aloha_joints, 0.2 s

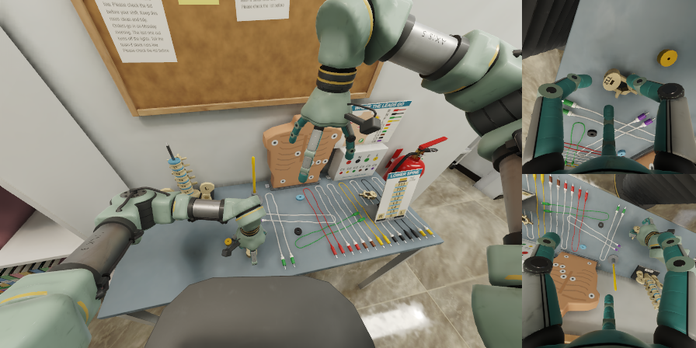R joints 110 32 -78 105 -118 135 118, 432 -135 1220, 0 0 -100, 0 100 0, 142, tips 0 -82 147, 71 41 147, -71 41 147. L joints 65 19 -94 111 -150 107 131, 375 27 843, 0 0 -100, 32 95 0, 58, tips 0 37 147, 32 -18 147, -32 -19 146. Torso joints 430. Base. Camera 109 -3 1470, 72 -1 -69, -2 -100 0
[1.141, 0.326, -1.641, 1.942, -2.622, 1.859, 2.292, 0.41, 0.000, 0.037, 0.147, 0.032, -0.018, 0.147, -0.032, -0.019, 0.146, 1.913, 0.560, -1.367, 1.835, -2.055, 2.353, 2.054, 1.00, 0.000, -0.082, 0.147, 0.071, 0.041, 0.147, -0.071, 0.041, 0.147, 0.430, 0.000, 0.000, 0.000]

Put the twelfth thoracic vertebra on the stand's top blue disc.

[1.133, 0.319, -1.645, 1.949, -2.632, 1.862, 2.306, 0.41, 0.000, 0.038, 0.147, 0.031, -0.018, 0.146, -0.032, -0.019, 0.146, 1.912, 0.560, -1.367, 1.834, -2.056, 2.353, 2.054, 1.00, 0.000, -0.082, 0.147, 0.071, 0.041, 0.147, -0.071, 0.041, 0.147, 0.430, 0.000, 0.000, 0.000]
